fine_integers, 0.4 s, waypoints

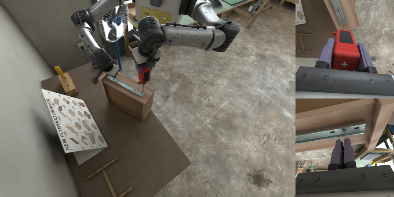R 546 -66 1096, -35 2 -94, -13 -99 3, 3. L 585 137 1279, -12 -15 -98, -77 63 -1, 42. Base. Camera 976 298 1700, -50 -17 -85, -39 92 5
54580,-6553,109586,30812,-2064,-5564,324,58511,13689,127887,12689,-26818,1340,4190,0,0,0

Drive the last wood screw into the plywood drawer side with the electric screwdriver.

53859,-6441,109461,30856,-2104,-4633,446,58541,13696,127997,12689,-26822,1341,3210,-3,0,3
